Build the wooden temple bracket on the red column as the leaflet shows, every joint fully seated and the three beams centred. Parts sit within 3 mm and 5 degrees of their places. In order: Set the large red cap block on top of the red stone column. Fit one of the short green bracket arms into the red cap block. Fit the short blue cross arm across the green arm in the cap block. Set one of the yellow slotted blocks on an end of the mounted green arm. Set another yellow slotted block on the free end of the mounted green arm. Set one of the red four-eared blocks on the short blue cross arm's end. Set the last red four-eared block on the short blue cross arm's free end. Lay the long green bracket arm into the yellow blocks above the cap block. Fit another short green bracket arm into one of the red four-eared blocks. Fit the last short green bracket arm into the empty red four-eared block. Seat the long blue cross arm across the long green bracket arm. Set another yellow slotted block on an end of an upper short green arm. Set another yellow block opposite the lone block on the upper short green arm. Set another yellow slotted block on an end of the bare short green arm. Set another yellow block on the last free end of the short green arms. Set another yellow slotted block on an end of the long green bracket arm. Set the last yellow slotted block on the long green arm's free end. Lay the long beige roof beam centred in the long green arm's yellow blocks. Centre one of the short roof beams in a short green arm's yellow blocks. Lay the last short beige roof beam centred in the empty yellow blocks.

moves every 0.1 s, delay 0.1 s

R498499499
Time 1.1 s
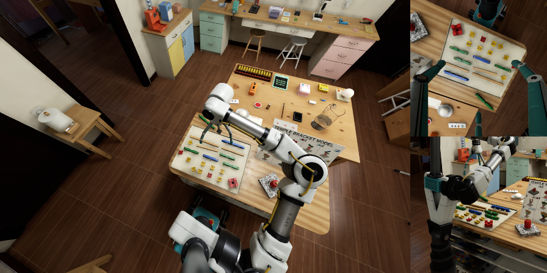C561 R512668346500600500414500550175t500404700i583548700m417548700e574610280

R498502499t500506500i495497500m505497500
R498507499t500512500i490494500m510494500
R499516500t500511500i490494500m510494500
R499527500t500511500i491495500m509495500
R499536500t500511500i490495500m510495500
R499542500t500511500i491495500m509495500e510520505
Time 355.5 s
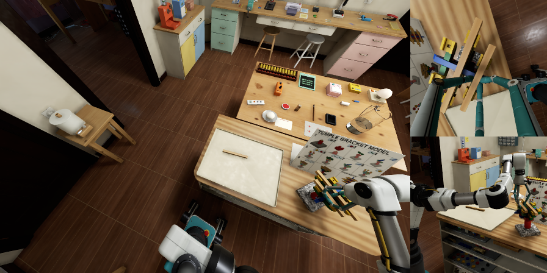C561 R646685265506600500404505471010t500481700i509504698m498505698e621638179

R498499499
R498500499
R498501500
R498501500
hold
Rt500510496i500496499m502493498
R499499499t500503499i500499500m501497500
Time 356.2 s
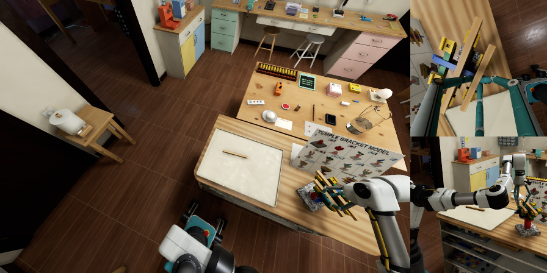C561 R646686265506600500404505471010t500481700i509504698m498505698e621639179

Rt500499500i501500500m499500500
Rt500499500i501501500m498500500
Rt500499500i502501500m498501500
Rt500498500i502501500m497501500
Rt500495500i506503500m492503500
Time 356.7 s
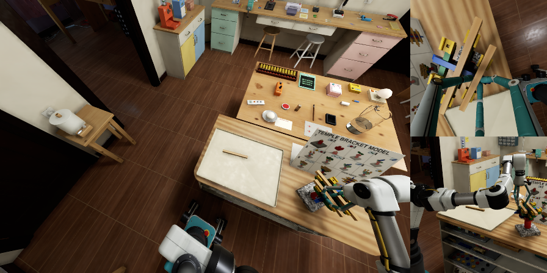C561 R646686265506600500404505471014t500478700i510506698m496506699e621639179

Ri507504501m487505500
Rt500499500m488504501
Rt500502500i503503501
R498498500t500504500i502502501
R498496500
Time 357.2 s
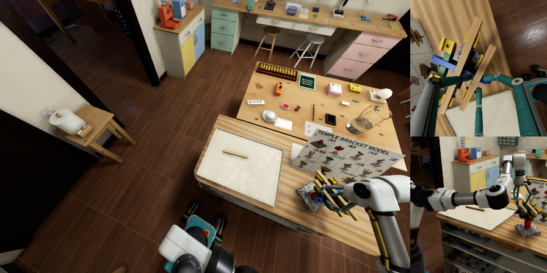C561 R646686265506600500404505471032t500475700i518510699m482511699e621639179

R498493500m499500500
R499486500500500501500
R499479500500500503500
R499477500500500505500
R499479499500499505500
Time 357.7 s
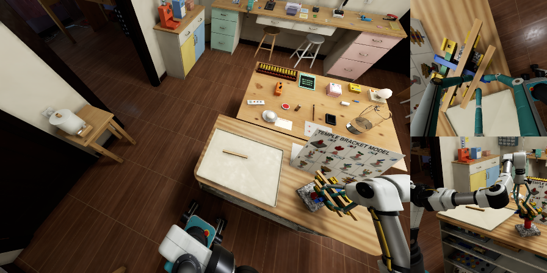C561 R646682265504600500404504471032t500478700i519511699m481511700e621637181

R499485500
hold
hold
hold
R498498499
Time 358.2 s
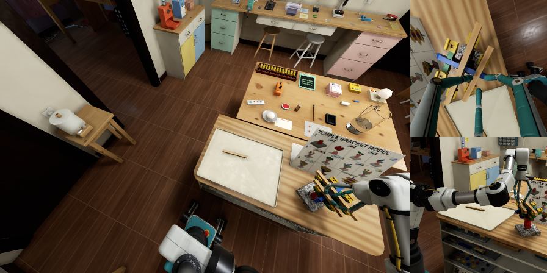C561 R646678265500600500404500470032t500478700i519511699m481511700e621636182

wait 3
R493499504500499500500t500498500i502501500m498501500e499496503
R485499510500497500500
R471499521500493500500
R458499531500489500500
R448499539500485500500
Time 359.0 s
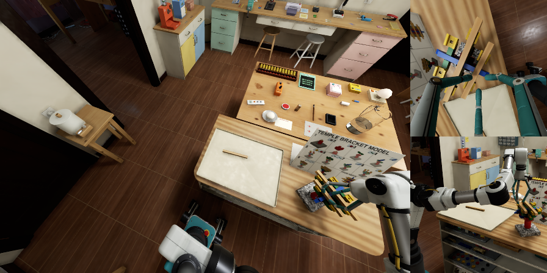C561 R643678268500600500405500468036t500476700i521512699m479512700e621635183

R441500543500484500500e499490534
R438500545500483500500e497487536
R437503545500483500500
R438507545500483500500
R439514544500483500500
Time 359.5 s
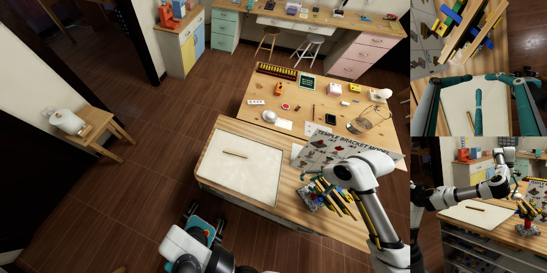C561 R620679286501600500415500447036t500476700i521512699m479512700e621630199

R440520543501483501500e494499543
R441525542501483501500e493501543
R442528542501484501500e491502545
R442530542501484500500e490505546
R442530542500484500500e487507550
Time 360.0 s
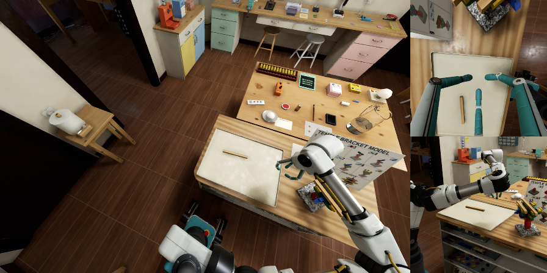C561 R598687302500600500429500430036t500476700i521512699m479512700e618629216

R442530542500484500500e485508550
R442530542500484500500e482510552
R442531542501484501500e479511553
R443531542501484500500e477513552
R443531542501484501500e474514552
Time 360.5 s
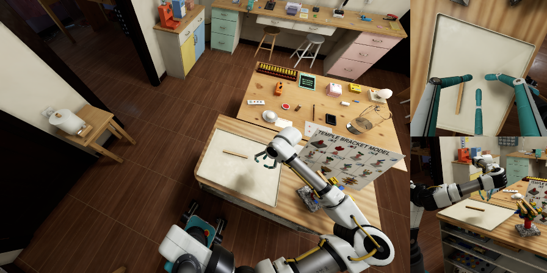C561 R577699318500600499445500416036t500476700i521512699m479512700e611632236

R443530542501484500500e470516553
R443530542501485500500e467516551
R447530538501486500500e467517547
R453530533501487500500e470516539
R466525523e478516528
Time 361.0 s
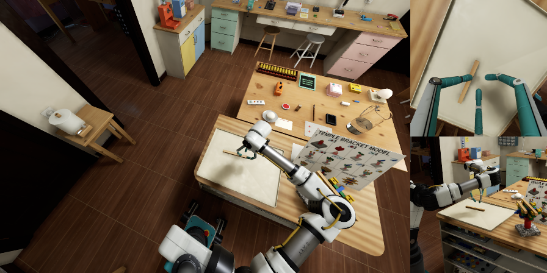C561 R556711334501600499463500407036t500476700i521512699m479512700e599637255

R478519515501494500500
R489511507
hold
hold
hold
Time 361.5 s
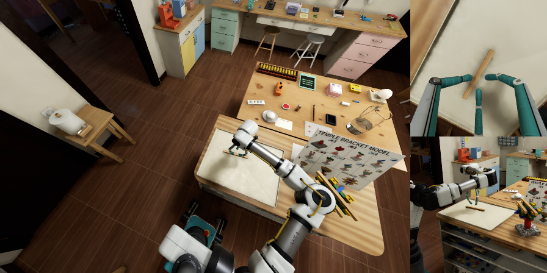C561 R550718339500600500470500405036t500476700i521512699m479512700e596640260

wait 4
R499499499
hold
hold
R499503499
R499507499
R499515499
R499522499
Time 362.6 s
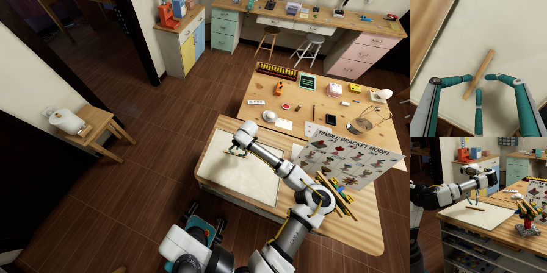C561 R550719339500600500470500405036t500476700i521512699m479512700e596641260

R499525499
R499524499
R499518500
R498512500
R499506500
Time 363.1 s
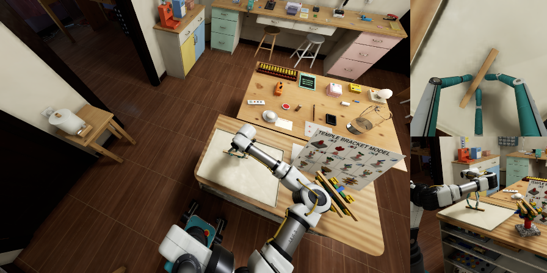C561 R550727339500600500470500405036t500476700i521512699m479512700e596646260

hold
hold
R499499499t500503500i498499500m503498500
Rt500505500i496498500m505497500
Rt500505500i496498500
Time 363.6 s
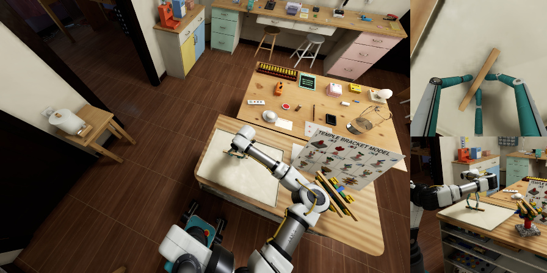C561 R550729339500600500470500405032t500478700i520512699m481511700e596647260

Rt500505500i496498500m505497500
Rt500505500i496498500m505497500
Rt500501500i496497500m505497500
Ri496497500m499500500
Ri496497500
